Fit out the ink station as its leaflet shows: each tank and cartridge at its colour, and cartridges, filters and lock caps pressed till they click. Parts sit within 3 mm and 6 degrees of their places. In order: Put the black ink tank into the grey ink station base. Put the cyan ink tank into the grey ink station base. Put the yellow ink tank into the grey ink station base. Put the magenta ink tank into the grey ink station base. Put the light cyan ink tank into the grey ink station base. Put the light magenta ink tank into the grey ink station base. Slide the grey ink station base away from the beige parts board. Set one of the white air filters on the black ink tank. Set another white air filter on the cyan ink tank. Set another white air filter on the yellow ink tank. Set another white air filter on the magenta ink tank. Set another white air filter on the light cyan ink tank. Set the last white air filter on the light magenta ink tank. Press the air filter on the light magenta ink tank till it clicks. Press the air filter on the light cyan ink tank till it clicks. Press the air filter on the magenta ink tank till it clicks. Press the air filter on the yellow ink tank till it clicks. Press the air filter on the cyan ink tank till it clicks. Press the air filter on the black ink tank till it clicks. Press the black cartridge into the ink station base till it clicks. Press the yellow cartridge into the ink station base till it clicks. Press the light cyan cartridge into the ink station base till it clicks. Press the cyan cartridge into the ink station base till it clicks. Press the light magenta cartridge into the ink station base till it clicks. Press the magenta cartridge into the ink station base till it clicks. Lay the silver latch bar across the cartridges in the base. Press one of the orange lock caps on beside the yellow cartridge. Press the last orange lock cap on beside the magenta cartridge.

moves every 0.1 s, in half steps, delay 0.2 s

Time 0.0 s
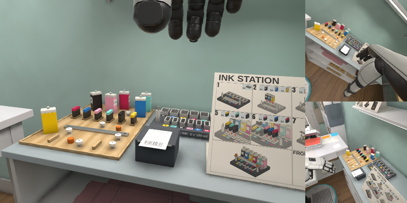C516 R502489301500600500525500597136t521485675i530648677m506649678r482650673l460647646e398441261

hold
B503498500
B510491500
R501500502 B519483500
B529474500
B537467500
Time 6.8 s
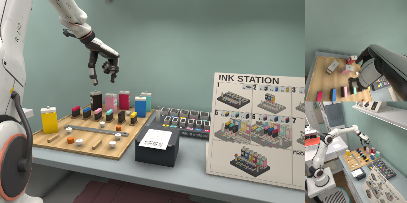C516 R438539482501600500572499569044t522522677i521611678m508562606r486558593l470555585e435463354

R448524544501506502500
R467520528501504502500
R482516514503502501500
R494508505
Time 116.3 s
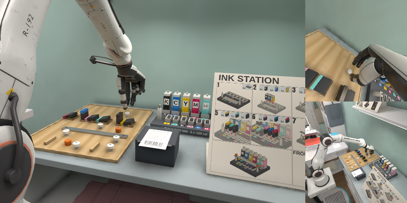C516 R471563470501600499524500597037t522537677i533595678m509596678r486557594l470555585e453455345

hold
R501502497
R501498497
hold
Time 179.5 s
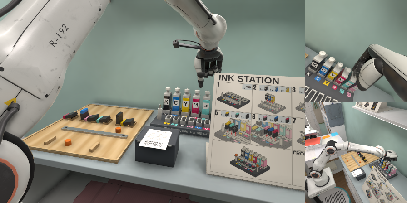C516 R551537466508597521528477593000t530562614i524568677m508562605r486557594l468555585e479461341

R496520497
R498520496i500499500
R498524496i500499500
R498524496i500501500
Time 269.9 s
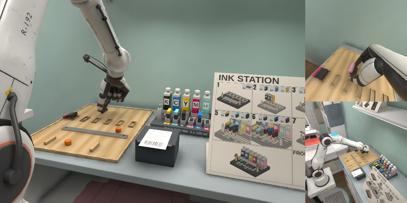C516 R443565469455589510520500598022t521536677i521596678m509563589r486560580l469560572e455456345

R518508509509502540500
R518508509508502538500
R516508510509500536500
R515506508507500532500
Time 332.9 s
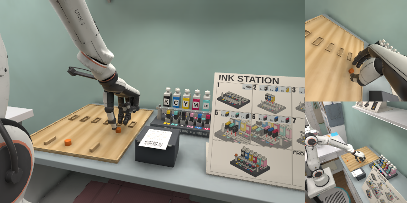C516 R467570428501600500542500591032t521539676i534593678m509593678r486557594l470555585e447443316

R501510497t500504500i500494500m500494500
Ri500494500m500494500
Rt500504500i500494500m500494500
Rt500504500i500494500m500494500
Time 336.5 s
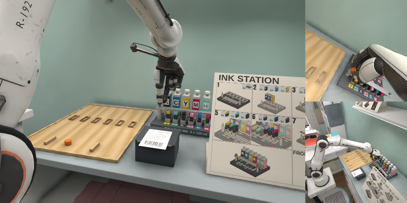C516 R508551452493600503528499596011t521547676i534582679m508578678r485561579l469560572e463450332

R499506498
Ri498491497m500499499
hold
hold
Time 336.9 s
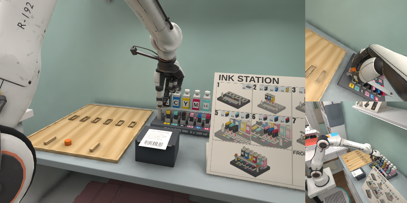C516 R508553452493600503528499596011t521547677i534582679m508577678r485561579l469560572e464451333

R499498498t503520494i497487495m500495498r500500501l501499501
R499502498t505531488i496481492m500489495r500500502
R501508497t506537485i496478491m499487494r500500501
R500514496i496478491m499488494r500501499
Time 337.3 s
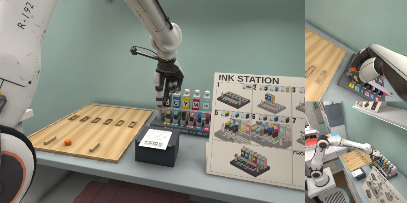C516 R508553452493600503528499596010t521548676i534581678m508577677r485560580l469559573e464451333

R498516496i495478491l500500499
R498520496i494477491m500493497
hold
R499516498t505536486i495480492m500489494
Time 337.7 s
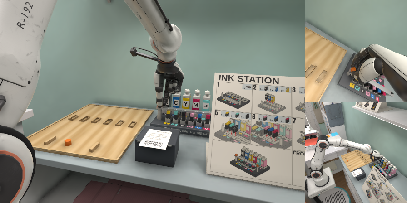C516 R508554452493600504528499596007t521549676i535581678m508573675r486561580l469559573e464451333

R500510500
R500502500
R500496500
R501492502
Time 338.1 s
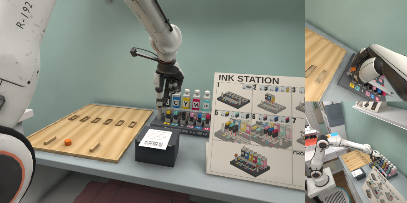C516 R508554452493600504528499596007t521549676i535581679m509573676r486561580l468559572e464451333

R501490502
hold
hold
R498494501t503522493i497488496m499493497
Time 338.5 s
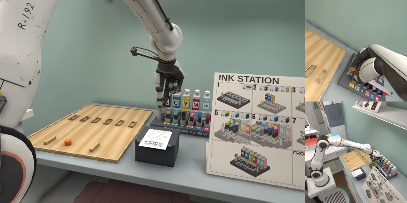C516 R508554452493600503528499596007t521549676i535581679m509573676r486561580l468559572e464451333

R498496501t500504499i499498499m500499499
Rt500499500i500501500m500501500
R500498500t500499500i500502500m501502500
Rt500499499i500502500m500503500
R497494499t500499499i500503500m500503500
R490472494t500495499i500507499m500514501r500498503l501498503
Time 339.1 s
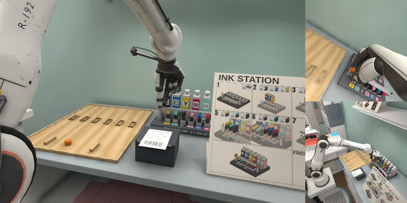C516 R508554452493600503528499596012t521545677i535583679m509574676r486561580l468559572e464451333

R479452486500502500500t501489500i499511499m500521501r500496505l500499505
R459456472500508500500t501491501m500521502r500497509l502496506
R439478459499512498500t500497500m500509501r500500506l501498507
R423500450498512496500t500501500m500501501r500500504l501499506
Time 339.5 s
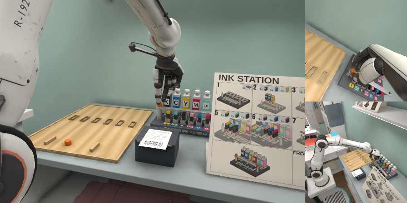C516 R505547451493600504530499595032t521538676i534592678m509591676r486558584l468557576e460448327

R415516442498514496500t500502500r500500503
R415524442497514499500r500499504l501500503
R420522449497512499500r500500503
R424522451496512497500r500500503
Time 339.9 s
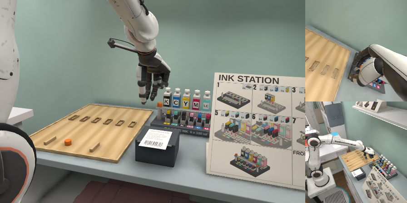C516 R488548440495600504540498592037t521537676i534595678m509596678r486557590l469556583e451443314

R426520452496512497500
R425522450496512500500
R423524450496514500500
R416526444496514500500
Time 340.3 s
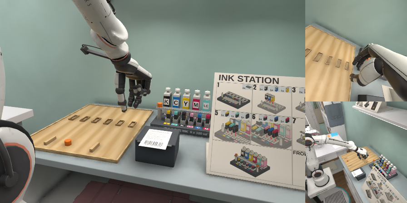C516 R472553429498600504549498587037t521537676i534595678m509596678r486557593l470555584e446441305

R412526442497514499500
R409528441496514497500
R412528442495514498500
R412528442494516501500
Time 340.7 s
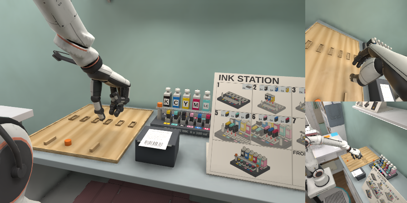C516 R454558417499600503558498581037t521537676i534595678m509596678r486557594l470555584e445441297

R416528444494514501500
R429526453494512501500
R442524462494510501500
R465524475
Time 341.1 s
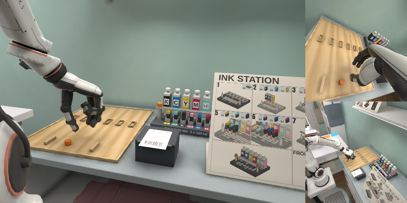C516 R436564406501600502567498574037t521537676i534595678m509596678r486557594l470555584e444441298

R482522487496502502500
hold
hold
R502500499
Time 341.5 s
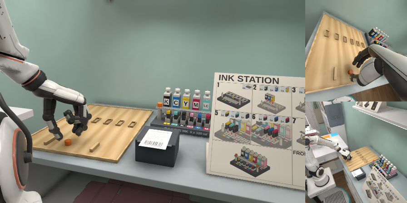C516 R429569401502600500570499571037t521537676i534595678m509596678r486557594l470555584e443441301

hold
hold
hold
R501512497t500504500i500496500m500495500
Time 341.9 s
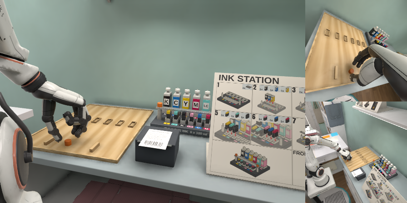C516 R428569401501600500570500571037t521537676i534595678m509596678r486557594l470555584e443441301

R500524496498500501500
R500526496t500504500i500496500m500495500
R501520497t500504500i500496500m500495500
R502510499t500504500i500496500m500495500
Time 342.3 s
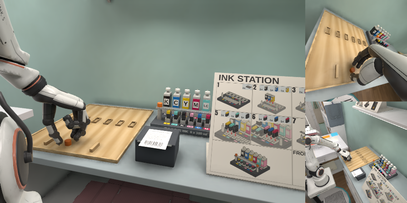C516 R428572401501600499570500571029t521541676i534592678m509591678r486557594l470555584e442441303

R502502499t500504500i500496500m500495500
Rt500504500i500496500m500495500
Rt500505500i500496500m500495500
Rt500505500i500496500m500495500
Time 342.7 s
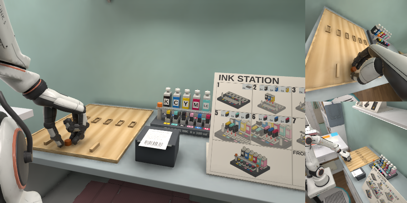C516 R428574400501600499570501571019t521545677i534586678m509585678r486557594l470555584e441441304

R502498499t500505500i500496500m500495500
R507484501500498500500t500501500i500501500m500495500
R518470504t500503499i499499499m500499499
R546468510502496499500t501507498i499497499m500499499r500500499l500500499
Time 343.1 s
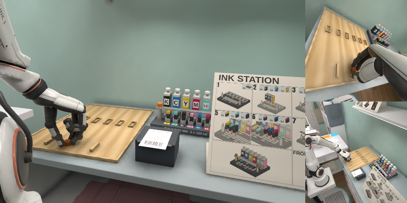C516 R429573401501600498570501572014t521547677i534584678m509579679r486557594l470555584e442441303

R573474519502494499500t501510497i499495499m500498498r500500496l501500496
R591476524501492502500
R602474524500490500500t500509497i499494498m500496498r500500496l501501496
R606472523502490499500t500509497i499493498r500500496l501501496
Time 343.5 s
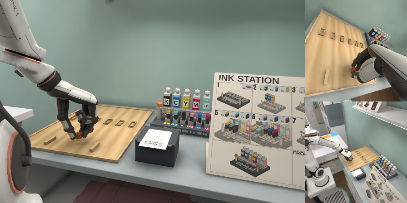C516 R442567404500600499566501575012t522549676i534585678m509579678r486557590l470555581e445441297

R604472523504490498500t501510498r500500496
R604470523503490496500r500501496l500501497
R604472523501492497500r500501496l500501497
R602474524501492497500r500501496l500501497
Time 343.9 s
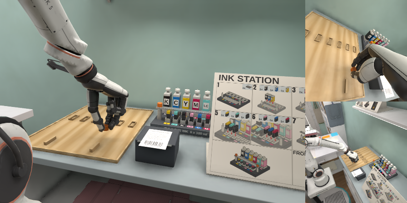C516 R465561410500600499560501580011t521549677i534584678m509579678r486557586l470557577e445441294

R604474523503490496500
R596474521503492496500r499501497l500501498
R593474520504492498500
R590478519502492499500
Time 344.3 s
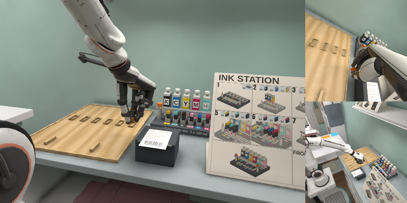C516 R486556415500600499554501584011t521549677i534584678m509579678r486558582l470558574e446441299

R590478519501492497500r500502499l500501499
R591478521501492497500
R599478522501492497500
R599480523502490499500r499502499
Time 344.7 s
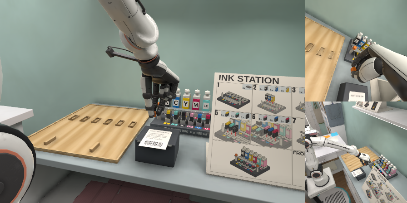C516 R506551420500600499548501588011t521549677i534584678m509579678r486560580l469559573e451442307

R602478524502490499500
R604476523501490497500
R604476523503490496500
R602482524504490498500
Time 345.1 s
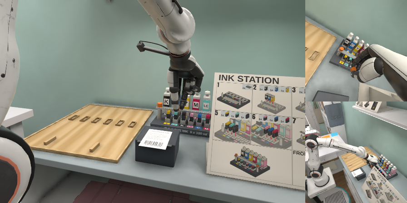C516 R528547425500600499541501591011t521549677i534584678m509579678r485561579l469559572e461445317

R603490522502490499500
R599502522502492499500
R594510522502492499500
R581514517501492497500
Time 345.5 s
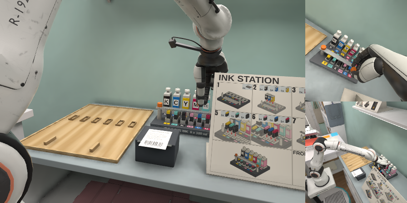C516 R548545430500600499534501594011t521549677i534584678m509579678r485561579l469559572e471450325

R564514515503494496500
R541514510
R521514505502500499500
R504508500502500499500
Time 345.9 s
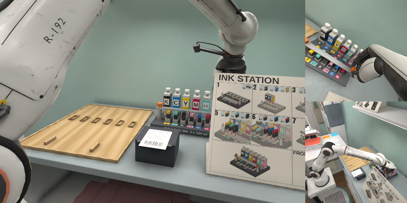C516 R564548434501600499528501596011t521549677i534584678m509579678r485561579l469559572e484459333

R499500498
hold
hold
hold
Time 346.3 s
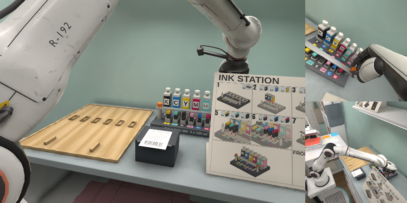C516 R566550434501600500528500596011t521549677i534584678m509579678r485561579l469559572e487461334

Rt503510497i498493498
hold
R497496499
R496496500
hold
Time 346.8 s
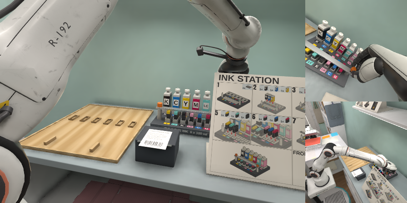C516 R566550434501600500528500596011t522549677i534585679m509579677r485561579l469559572e487461334

hold
hold
R501500497502500504500
R503500496504500507500
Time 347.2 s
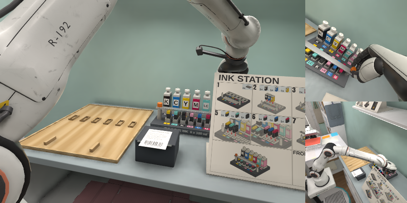C516 R566550434501600500528500596011t522549677i534585679m509579677r485561579l469559572e486461334

R503502496
R501504497t501509497i499492497m500497499
R499508498
R497512499
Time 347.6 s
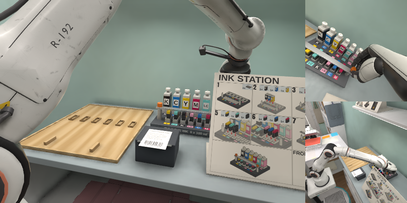C516 R566550434498600502528499596011t522549677i534585679m509579677r485561579l469559572e488462334

R496510497
R496508497
hold
hold
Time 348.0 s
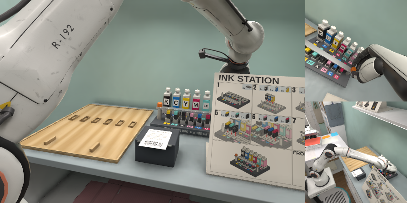C516 R566553434498600502528499596011t522549676i534584678m509579678r485561579l469559572e488462334

hold
R499500498t502519494i498489496m500494497r500499501l501499501
R499502498t504531489i497483494m499488494r500499502
R499508498t504536486i496481493m499485493r500500501l501500501
R496512497i495480492r500501499l500501500
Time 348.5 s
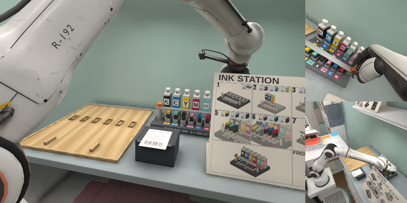C516 R566554434498600502528499596010t521549676i534583678m509578677r485561580l469559573e488462334

R496516497t505535485i495479492m499490495l500501499
R496520497
hold
R497516499
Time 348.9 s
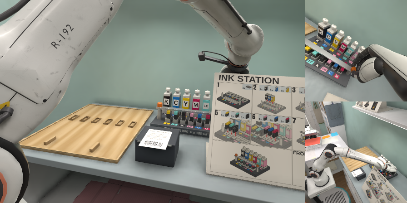C516 R566554434498600502528499596007t521551676i534584678m508574676r486561580l468559573e488462334

R498508501
R498500501i495478491m500493497
R499494503
R499490503
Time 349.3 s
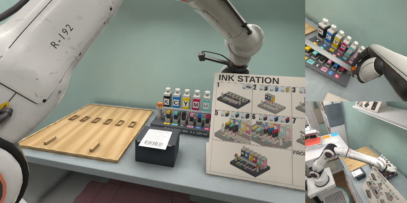C516 R566554434498600502528499596006t521551676i535584678m508573675r486561580l468560572e488462334

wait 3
R499494503t503518494i497489496m500497498
R499498503t500499500i500499500m500499500
Ri500501500m500501500
Rt500499500i500502500m500502500
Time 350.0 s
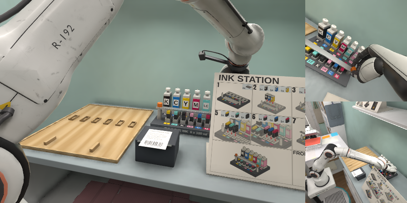C516 R566554434497600502528499596007t521550676i535584678m508573676r486561580l468560572e488462334

Rt500500499i500503500m500503500
R497492499t500499499i500503500m500504500
R497472499t500494500i500508500m500515502r500497504l501497503
R498446496t500487500i499512500m501521501r500496505l500498504
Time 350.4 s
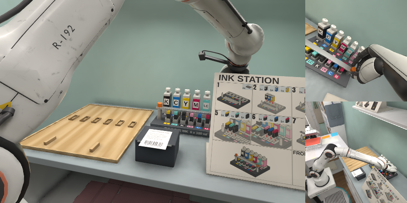C516 R566554434498600502528499596014t521546676i535587678m508576676r486561580l468560572e488462334

R496428488t500483501i499516500m501523502r500498509l501497508
R495424480t500484500i499516500m501519501r500499506l501500505
R492426471i500509500l501500503
R490434462i500503500r500500503l501500502
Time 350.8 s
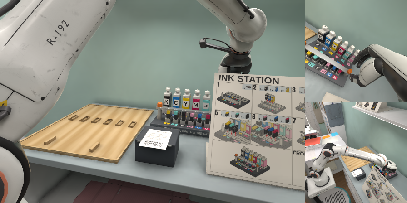C516 R566540432498600502528499596052t521530677i534604678m509602678r486558588l469556580e485459331

R488444463r500500503l500500502
R489456470r500500503l500500502
R492470479r500500503l500500502
R495478485
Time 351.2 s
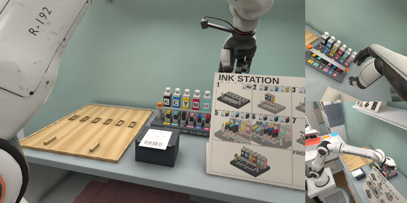C516 R564529426498600502529498596061t521525676i534607678m509607678r486557591l469556582e482455327

Rl501499502
hold
R499500498
hold
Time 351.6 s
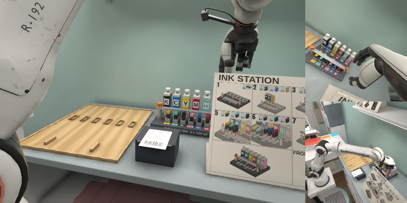C516 R563526424498600502528499596061t521525676i534607678m509607678r486557594l470556584e480453325

hold
hold
hold
hold
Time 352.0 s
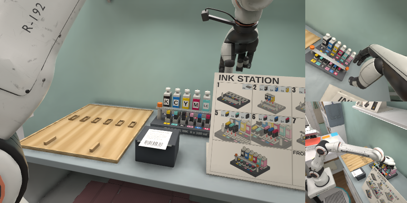C516 R563526424498600502528499596061t521525676i534607678m509607678r486557594l470555584e480453325

hold
hold
hold
hold
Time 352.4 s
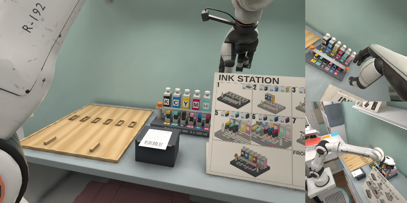C516 R563526424498600502528499596061t521525676i534607678m509607678r486557594l470555584e480453325

done
